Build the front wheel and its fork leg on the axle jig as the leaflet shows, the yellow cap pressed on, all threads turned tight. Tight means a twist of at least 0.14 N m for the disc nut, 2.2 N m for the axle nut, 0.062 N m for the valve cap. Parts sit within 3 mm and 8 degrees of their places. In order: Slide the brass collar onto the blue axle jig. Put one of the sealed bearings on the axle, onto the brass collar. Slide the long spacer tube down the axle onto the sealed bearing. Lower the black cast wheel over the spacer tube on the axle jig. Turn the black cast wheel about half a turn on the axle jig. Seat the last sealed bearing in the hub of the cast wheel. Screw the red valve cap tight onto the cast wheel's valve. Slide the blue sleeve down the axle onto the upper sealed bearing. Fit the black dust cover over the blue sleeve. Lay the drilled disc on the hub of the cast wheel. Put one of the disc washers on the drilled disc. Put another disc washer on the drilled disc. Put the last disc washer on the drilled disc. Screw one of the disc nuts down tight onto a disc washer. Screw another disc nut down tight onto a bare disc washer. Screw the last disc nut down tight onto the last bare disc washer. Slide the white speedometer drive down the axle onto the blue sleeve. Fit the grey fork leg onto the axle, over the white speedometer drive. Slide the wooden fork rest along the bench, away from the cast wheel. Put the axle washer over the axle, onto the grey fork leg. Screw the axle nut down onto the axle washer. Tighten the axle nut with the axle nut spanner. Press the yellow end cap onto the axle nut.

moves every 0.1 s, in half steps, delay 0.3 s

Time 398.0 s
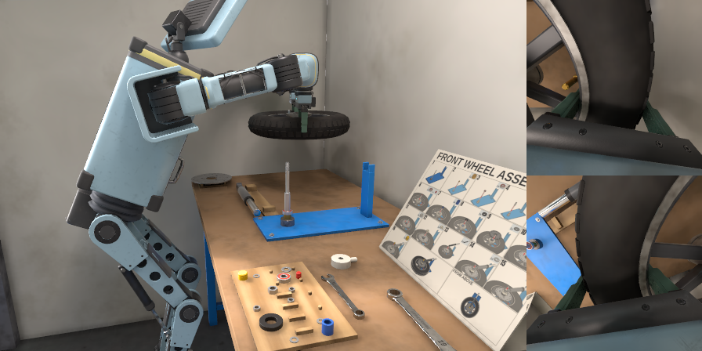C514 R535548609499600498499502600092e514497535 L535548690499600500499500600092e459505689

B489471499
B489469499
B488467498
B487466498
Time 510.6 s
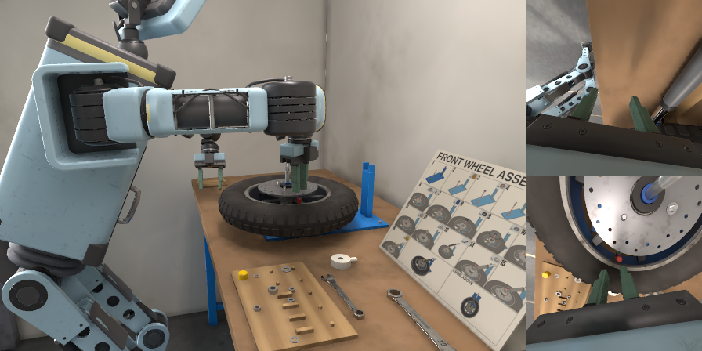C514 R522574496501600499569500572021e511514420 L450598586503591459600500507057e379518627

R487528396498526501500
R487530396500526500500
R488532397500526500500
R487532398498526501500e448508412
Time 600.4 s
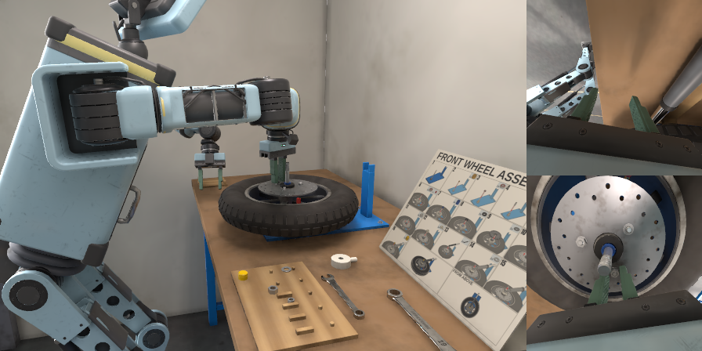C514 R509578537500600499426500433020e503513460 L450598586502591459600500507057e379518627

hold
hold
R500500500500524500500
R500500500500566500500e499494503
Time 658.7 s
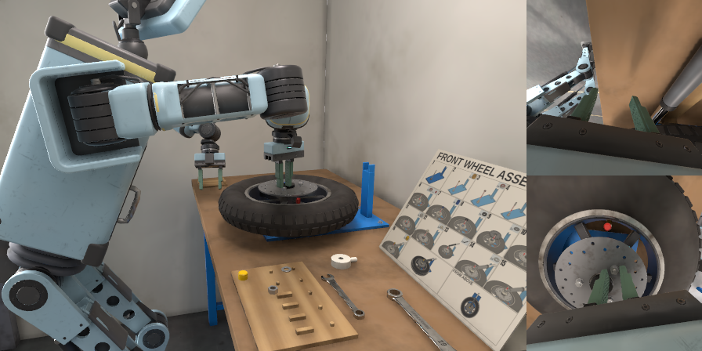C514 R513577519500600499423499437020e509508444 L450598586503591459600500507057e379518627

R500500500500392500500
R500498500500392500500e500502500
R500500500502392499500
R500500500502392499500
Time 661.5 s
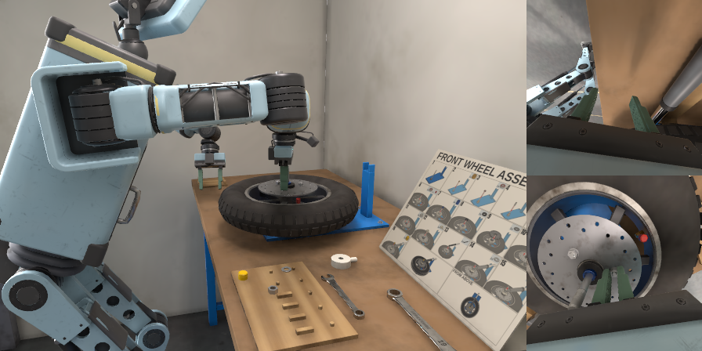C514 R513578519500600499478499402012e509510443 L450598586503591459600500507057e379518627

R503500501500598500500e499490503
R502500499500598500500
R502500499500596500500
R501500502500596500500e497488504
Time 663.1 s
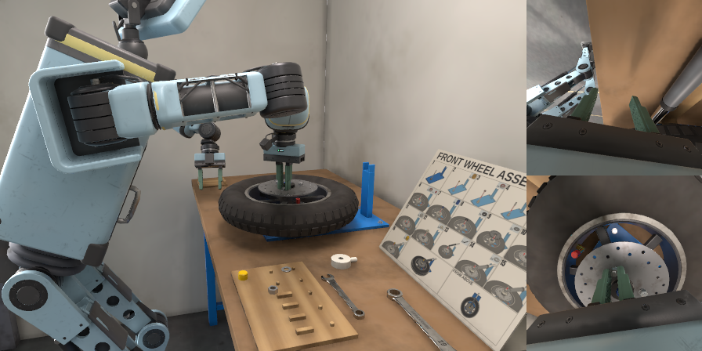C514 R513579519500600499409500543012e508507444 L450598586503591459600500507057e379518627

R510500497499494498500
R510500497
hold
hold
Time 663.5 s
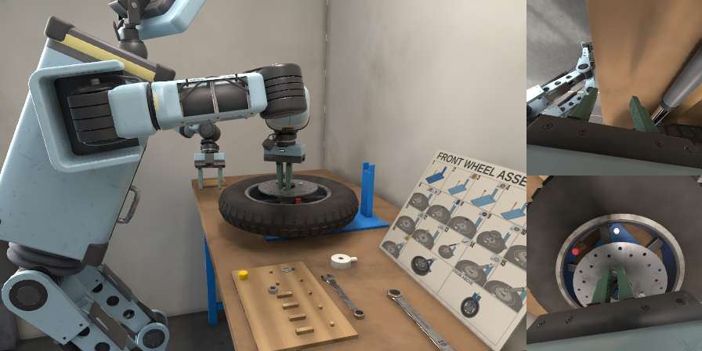C514 R513579519500600499406500535012e508507444 L450598586503591459600500507057e379518627

hold
hold
R509500495499500498510
R509500495499500498507
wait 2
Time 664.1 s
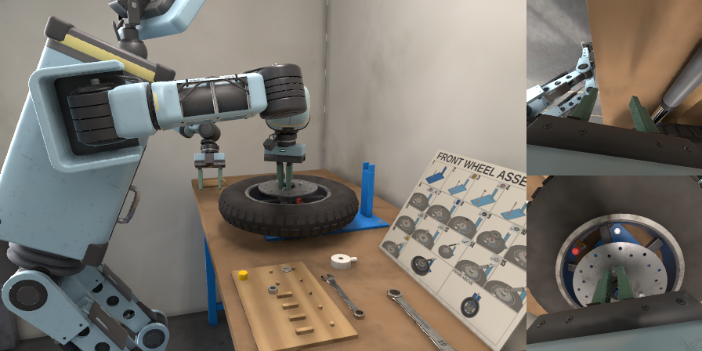C514 R513579519500600499406500534012e508507444 L450598586503591459600500507057e379518627

hold
hold
R504488498
R504472498
R504446500e496466497
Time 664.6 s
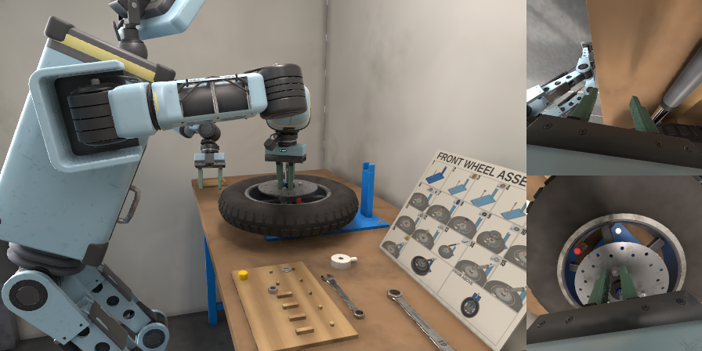C514 R514578519500600499406500534020e508507444 L450598586503591459600500507057e379518627

R500430500e494456494
R503424496500496500500
R507434487500490500508
R519460467500476500500
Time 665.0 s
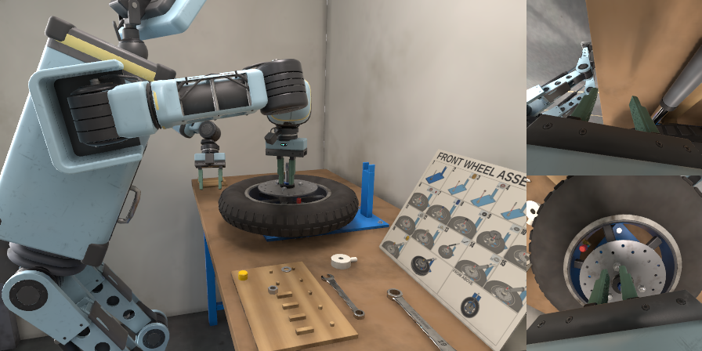C514 R515572518500600499406501534019e508504443 L450598586502591459600500507057e379518627

R533492446500460500515
R540520431500448500500e510510434
R546536421499440498508
R548542420502438499500
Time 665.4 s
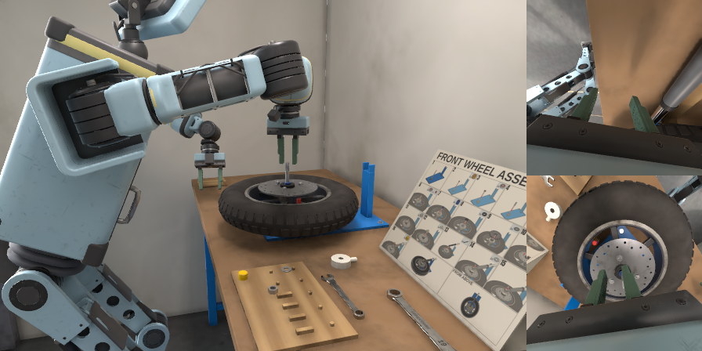C514 R517559515501600499403501525027e508497439 L450598586503591459600500507057e379518627

R548544420500438500508
R547544418499438498500
R547544418499438498506e497524438
R544548422500440500500e494524442
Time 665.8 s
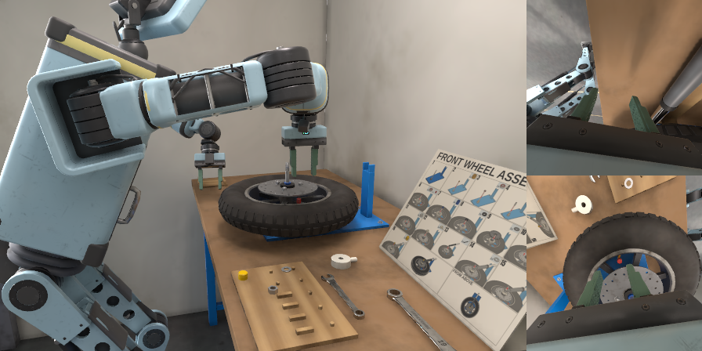C514 R527565499501600500402501482043e510502423 L450598586503591459600500507057e379518627

R543554427500444500500e493526454
R535568438500452500500
R530576450499460498500
R523588458499468498500
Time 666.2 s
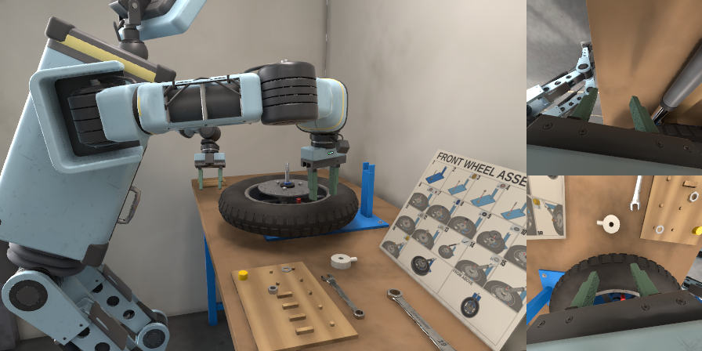C514 R537575481501600500421501439057e510508409 L450598586503591459600500507057e379518627

R521580466500474500500
R515562476500480500500
R510540485502488499500
R505518493
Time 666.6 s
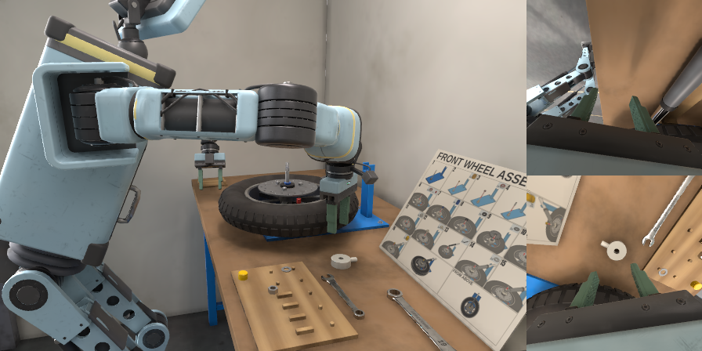C514 R544592470500600500443501418057e509517403 L450598586502591459600500507057e379518627

R501504497499498498500
hold
hold
hold
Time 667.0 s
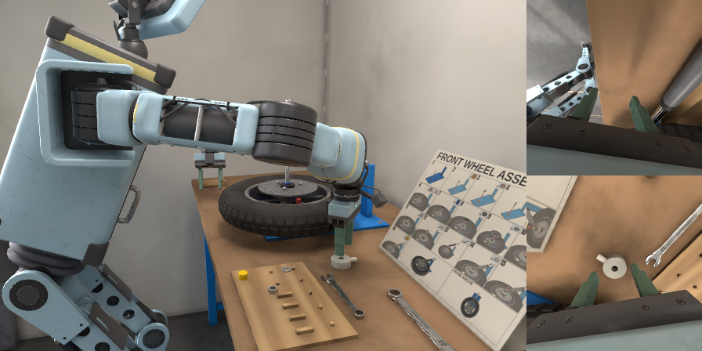C514 R547602466500600501452501412057e508523402 L450598586502591459600500507057e379518627

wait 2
R497506504
R496514505e504500507
R493522504499500503500
R493522504
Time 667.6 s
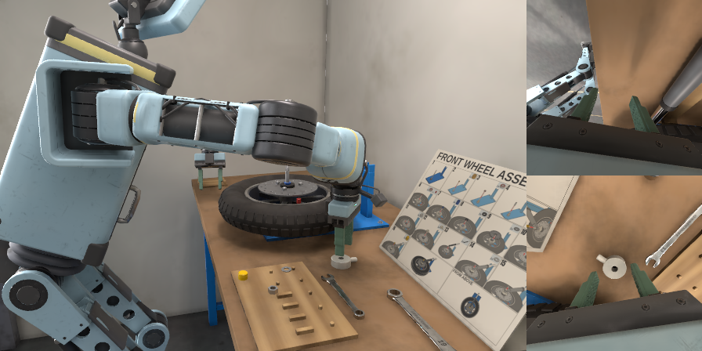C514 R547602466501600501453501412057e508522402 L450598586503591459600500507057e379518627

R497522504
R500520500
R500518500
R500518500
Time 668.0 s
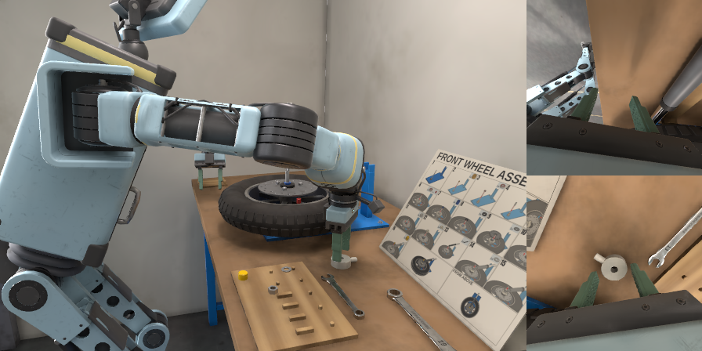C514 R545606467499600500453500412057e509524404 L450598586503591459600500507057e379518627

R500514500
R499508498
R500504500
R500502500
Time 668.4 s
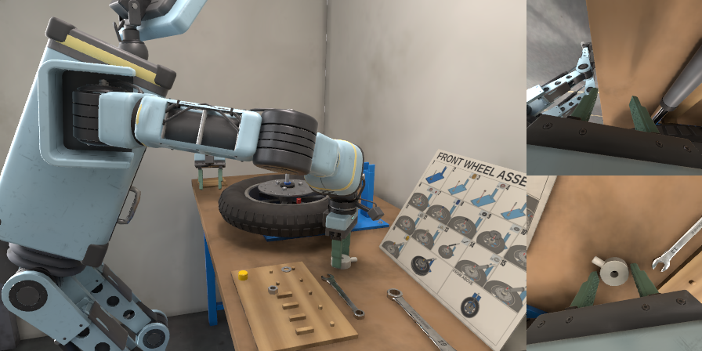C514 R545610467499600500453500412057e509526405 L450598586503591459600500507057e379518627

hold
R500500500500500500495
hold
R500500500500500500495
hold
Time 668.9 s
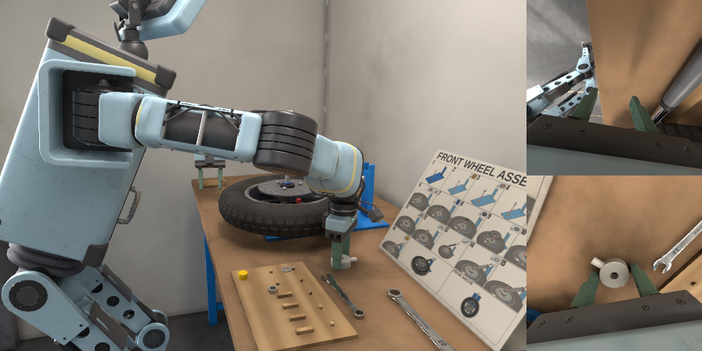C514 R545611467500600500453500412057e508527405 L450598586502591459600500507057e379518627

R500500500500500500495
hold
R500500500500500500495
hold
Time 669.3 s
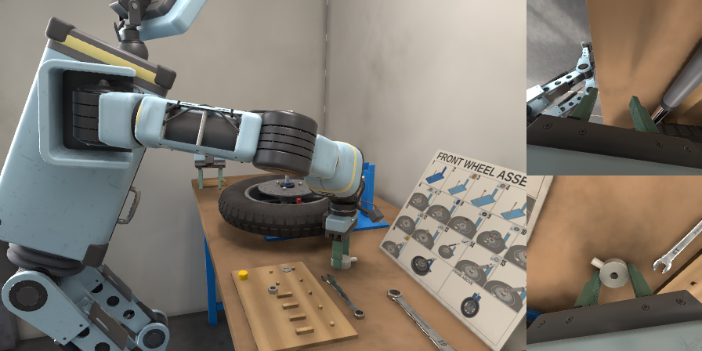C514 R545611467500600500453500412047e508527405 L450598586502591459600500507057e379518627

hold
R498488501500502500500
R498470505500504500500
R495446512500508500500
R492426518500514500500e504458498
R490412524500518500500e504452503
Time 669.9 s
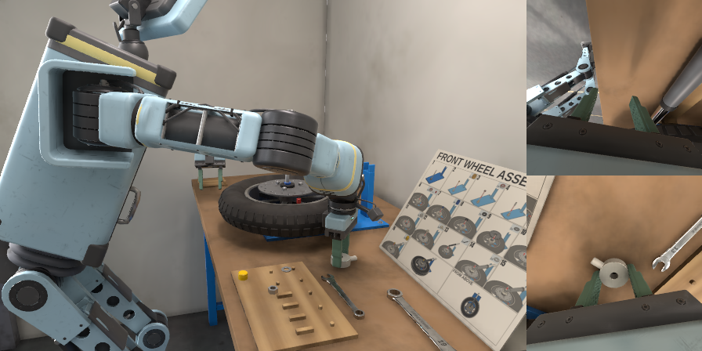C514 R545609467500600500452500412046e508526405 L450598586502591459600500507057e379519627

R488408529500520500500e503454505
R485414535500524500500e504456516
R481420542501528502500
R477428555501538502500
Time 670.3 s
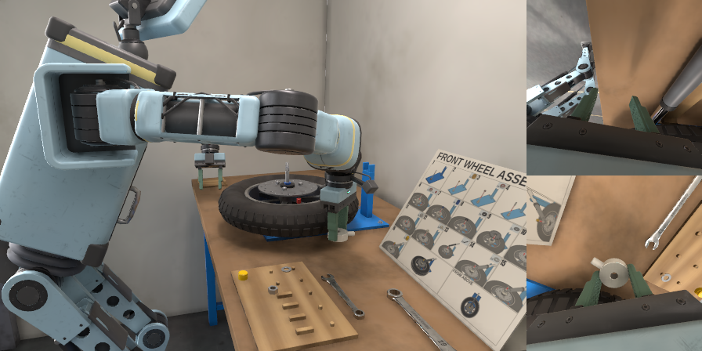C514 R543592471500600500442500418046e509518404 L450598586503591459600500507057e379518627

R470442566501546502500
R467446574500552500500
R465450575498554501500e503466562
R466450577500554500500e500464564
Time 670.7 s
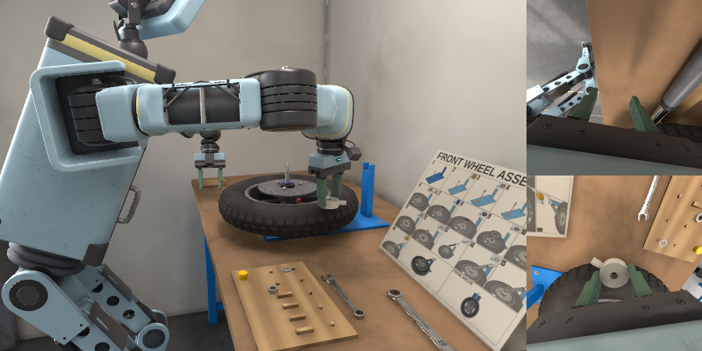C514 R538576482500600501423500436046e510510409 L450598586502591459600500507057e379518627

R466450577501556502500e497472563
R466448577501556502500e494472565
R465452575501554502500e491472568
R466450577500554500500e484464568
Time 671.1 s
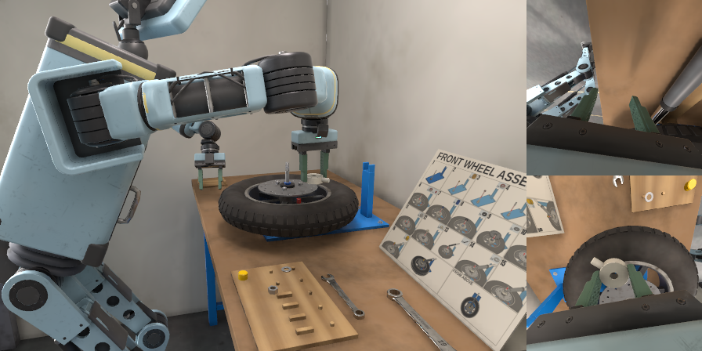C514 R530564498500600500404500472046e510503422 L450598586503591459600500507057e379518627

R466452577500556500500
R467452574500554500500
R470458566500548500500
R479466550502536499500
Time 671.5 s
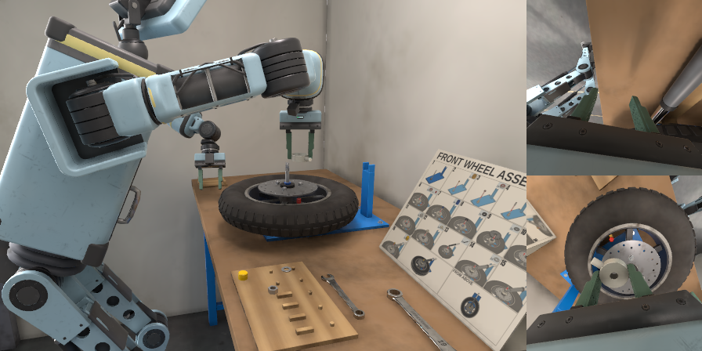C514 R523553515500600500401500514046e508496437 L450598586503591459600500507057e379518627

R485478531503524501500
R494490514
R499498503500502500500
R500500500
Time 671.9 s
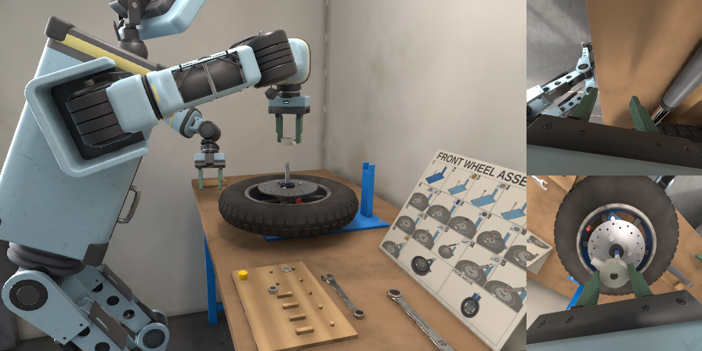C514 R517545528501600500411500545046e503491451 L450598586502591459600500507057e379518627

hold
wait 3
R500510500
R500520500
R499534498
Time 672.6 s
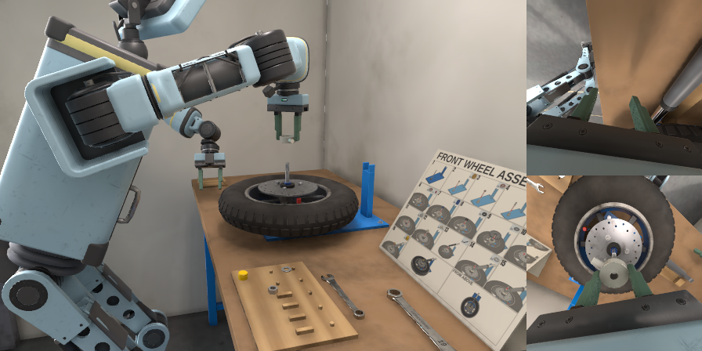C514 R516544529500600501412500547046e502491452 L450598586502591459600500507057e379518627

R499544498498500501500e505516502
R500548500e503516505
R498544501
R498536501
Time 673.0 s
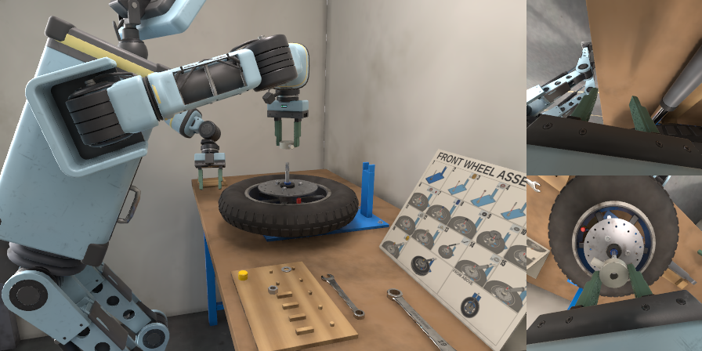C514 R516550529500600500412500547046e503493452 L450598586502591459600500507057e379518627

R499530498
R499532498
R500540500
R500550500
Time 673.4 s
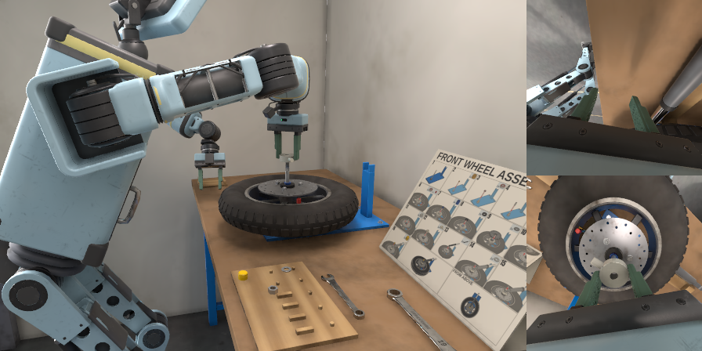C514 R516559529500600500412500547046e504497453 L450598586502591459600500507057e379518627

R500554500
R500544500499500498500e500516509
R500530500
R500516500
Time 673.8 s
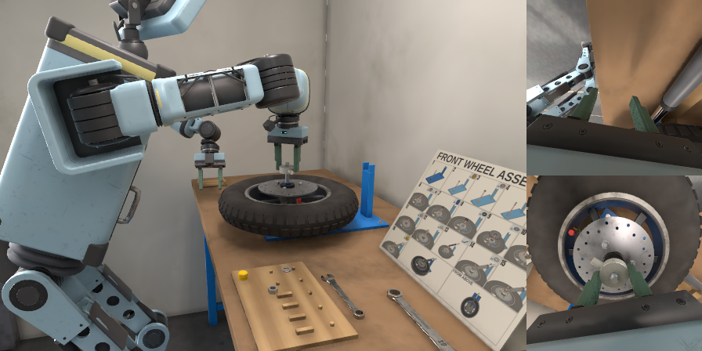C514 R516569529500600500412500547046e505502453 L450598586503591459600500507057e379518627

R500510500
R500504500
hold
hold
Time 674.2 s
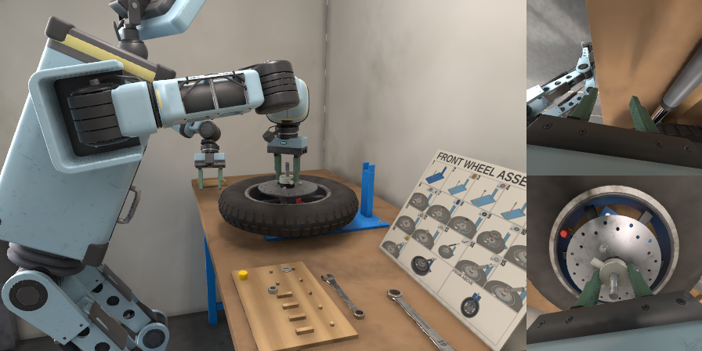C514 R516575529501600499412501547046e505505454 L450598586503591459600500507057e379518627

R500502500500500500510
R500502500500500500509
hold
hold
R500500500
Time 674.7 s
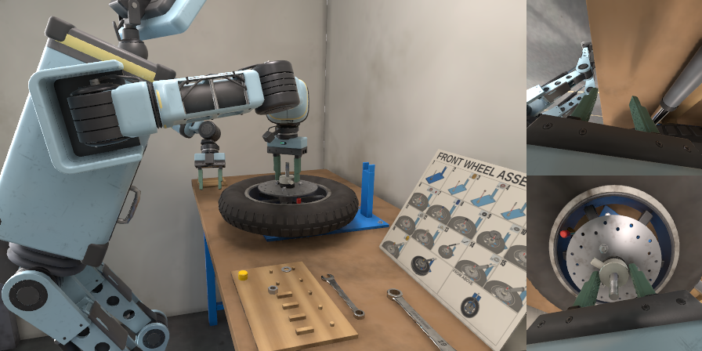C514 R516575529501600499412501547056e505505454 L450598586502591459600500507057e379518627

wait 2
R500488500 L511500503504500503496
R500472500 L524500507508500507500
R502450499 L545500512512500514496
R501436497501500502503 L561502517516500521500e589526505
R498432492503500501500 L570504521520498525496e610524498
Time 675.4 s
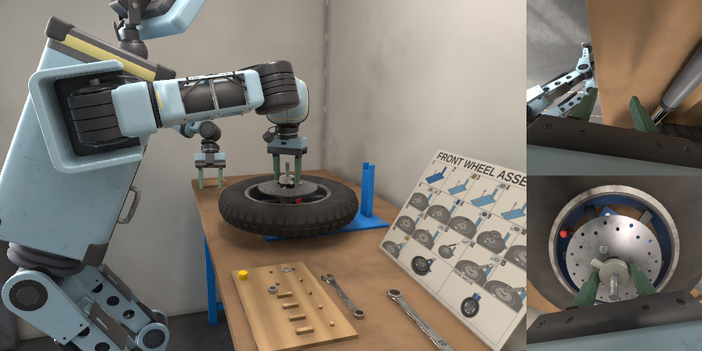C514 R516574529501600499412501547055e505505454 L451598586502592460600501507053e380519627

R493438479507498496511 L573504522521498527500
R487454455514494492500e513460423 L572508520521496527496
R482472432521490489513 L574510520521494527500
R478482421527488488500 L571510519520494528496
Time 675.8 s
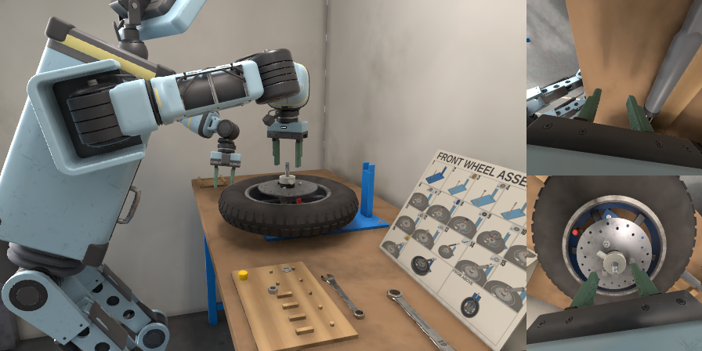C514 R516561528501600500412501547058e505499451 L463598590488595471599515508045e398524628

R475488416527488488512 L566510517517494527500
R472488413528488489500 L548510513513496520496
R470488414528486489512e481510358 L529506507508496511500
R470488418528488489500e469512365 L514502504505498504496
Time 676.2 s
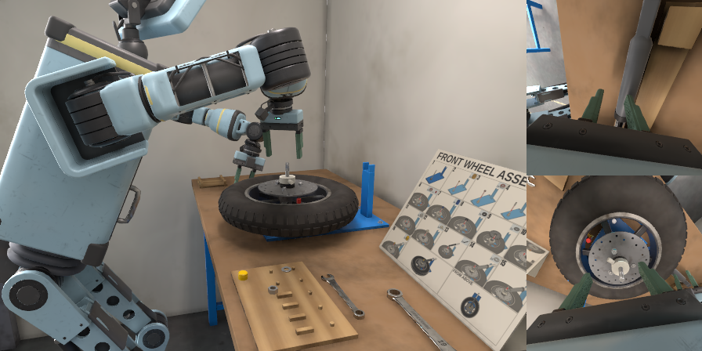C514 R512554515508598516409501541082e508492429 L479600595468594485593534516037e424529622

R473488424525488491504 L504502503
R481494442520492494500 L500502500500500500496
R488496465512494496500
R496498484 L501502502500500500496
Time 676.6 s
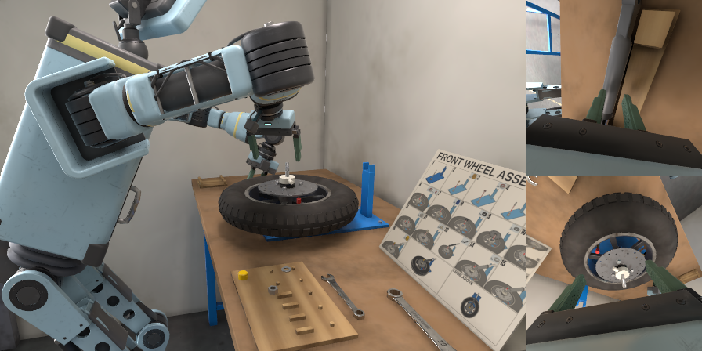C514 R507551496514591539406501533106e504494398 L487601597459590490588543521029e436531616

R498500496
R500502500501500502500 L498500501499500498496
hold
L500500500500500500496
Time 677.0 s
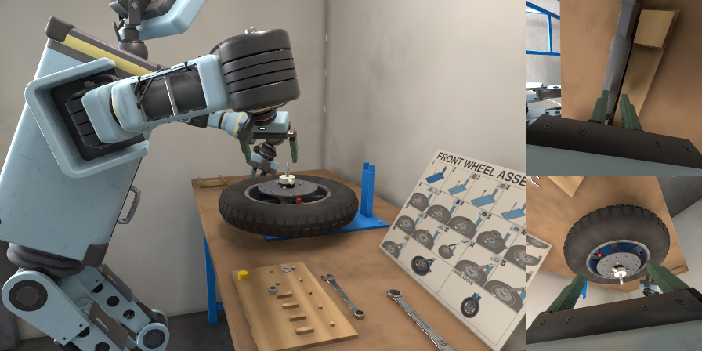C514 R504550487515586548404501528110e499498383 L487601597459590490588543521021e436531616

hold
L500500500500500500497
hold
L500500500500500500497
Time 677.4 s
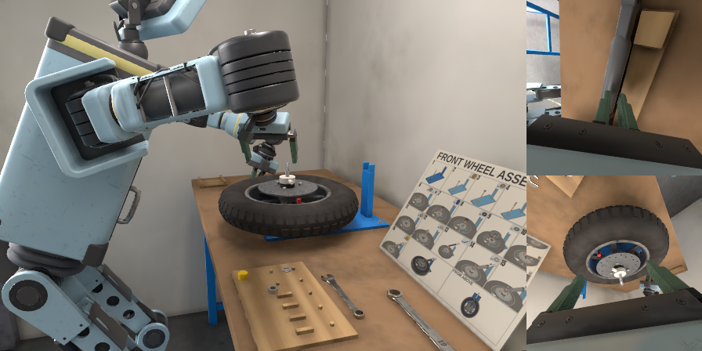C514 R504550487514586549404500528110e499499383 L487601597459591490588542521013e435531616

hold
L500500500500500500495
L499502498
L497506499
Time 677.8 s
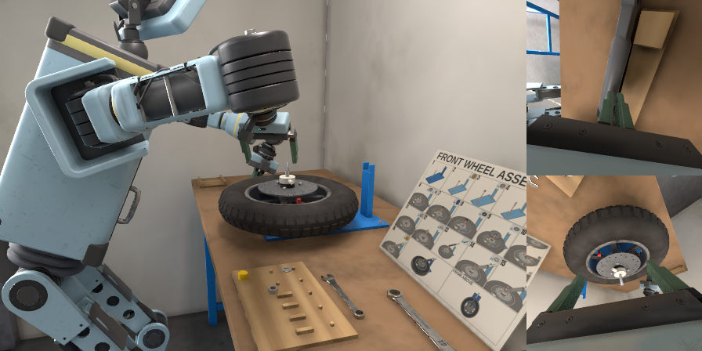C514 R504550487514586549404500528110e499499383 L487601597459591490588542521005e435531616

L497510499
L495514498
L495514498501500502500
L493512499e502498499
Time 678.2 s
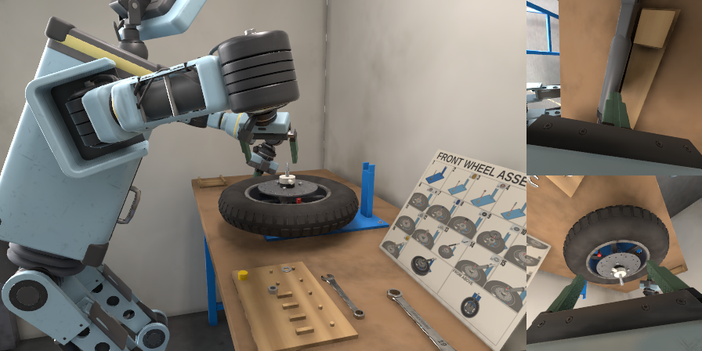C514 R504550487514586549404500528110e499499383 L487602597459591490588542521000e435531616

L495510498
L497506499
R500500500
hold
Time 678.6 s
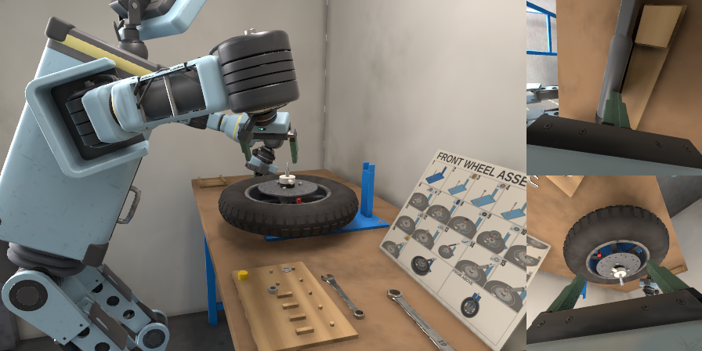C514 R504550487514586549404500528110e499499383 L485605596458590490588543521000e435532616

hold
L497504499502500495500
L495504498503500489500
L487502498505500484500
L482502496506500477500
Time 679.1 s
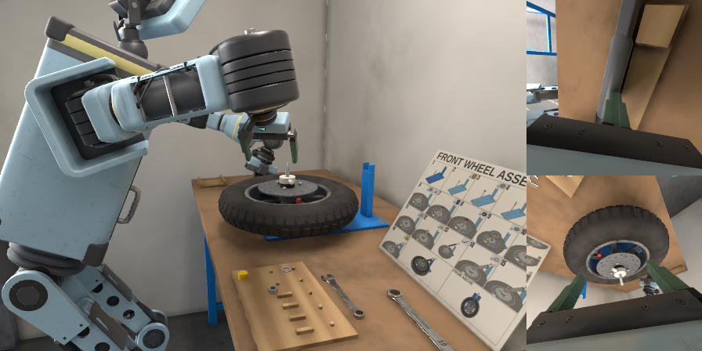C514 R504550487514586549404500528110e499499383 L485605596459591490588542521000e435532616

L480502497507500471500
L480504497507500471500
L480504497507500471500
L478506496507500471500
